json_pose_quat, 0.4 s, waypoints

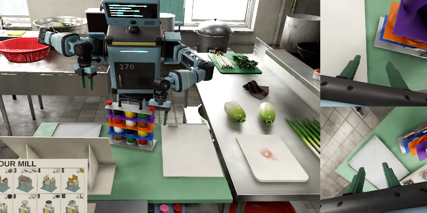R 455 -240 1119, 0 -1 -100, 52 86 -1, 42. L 540 143 949, 24 -6 -97, -26 -97 0, 62. Base. Camera 1811 77 1733, -88 5 -47, 4 100 3
{"right": {"position": [0.455, -0.240, 1.119], "rotation": [0.000, -0.269, -0.963, 0.004], "gripper": 0.042}, "left": {"position": [0.540, 0.143, 0.949], "rotation": [0.017, 0.983, -0.131, 0.124], "gripper": 0.062}, "base": [0.000, 0.000, 0.000]}

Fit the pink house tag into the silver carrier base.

{"right": {"position": [0.455, -0.240, 1.118], "rotation": [0.001, -0.269, -0.963, 0.004]}, "left": {"position": [0.559, 0.209, 0.961], "rotation": [0.011, 0.988, -0.132, 0.074]}}
